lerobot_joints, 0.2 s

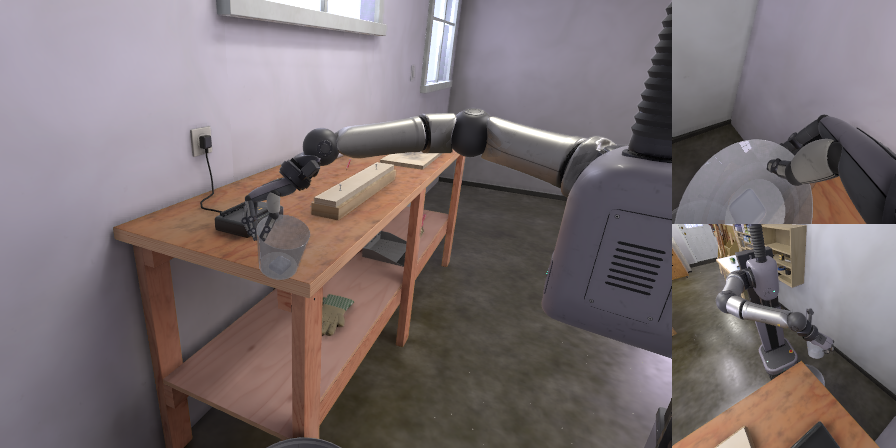R joints 98 23 78 73 -74 -39 24, 603 74 1008, -16 36 -92, 88 48 4, 0, tips 12 33 104, 16 43 105, 3 44 104, -11 40 102. Torso joints 788. Camera 82 586 1327, 52 -76 -38, -82 -57 3
{"j1.pos": 97.8, "j2.pos": 23.2, "j3.pos": 77.8, "j4.pos": 73.1, "j5.pos": -73.6, "j6.pos": -39.4, "j7.pos": 23.7, "grip.pos": 0, "thumb_x.pos": 12.0, "thumb_y.pos": 32.5, "thumb_z.pos": 104.3, "index_x.pos": 16.0, "index_y.pos": 42.6, "index_z.pos": 105.5, "middle_x.pos": 3.3, "middle_y.pos": 44.2, "middle_z.pos": 104.5, "ring_x.pos": -11.3, "ring_y.pos": 39.8, "ring_z.pos": 102.3, "t1.pos": 787.6}

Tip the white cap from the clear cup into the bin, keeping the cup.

{"j1.pos": 95.0, "j2.pos": 20.7, "j3.pos": 78.9, "j4.pos": 74.0, "j5.pos": -74.0, "j6.pos": -37.4, "j7.pos": 12.5, "grip.pos": 0, "thumb_x.pos": 14.4, "thumb_y.pos": 45.8, "thumb_z.pos": 99.4, "index_x.pos": 16.6, "index_y.pos": 33.7, "index_z.pos": 102.3, "middle_x.pos": 3.5, "middle_y.pos": 42.1, "middle_z.pos": 103.5, "ring_x.pos": -11.2, "ring_y.pos": 39.3, "ring_z.pos": 102.1, "t1.pos": 787.4}
